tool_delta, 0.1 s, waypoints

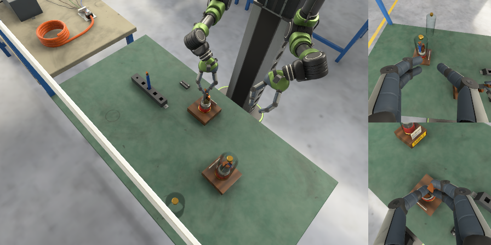R 125 860 687, -5 79 -61, -100 -3 4, 4, tips 0 -9 144, 12 11 146, -12 13 146. L 298 716 498, -53 64 -55, -72 0 69, 29, tips 0 24 146, 12 -22 146, -12 -23 146. Base. Camera 1039, 2 86 51, 100 -3 0

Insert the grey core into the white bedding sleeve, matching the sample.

R489499514500500500496t500527484i500474486m500473486 L501501500500500500499t500499500i500499500m500501500 B500499500
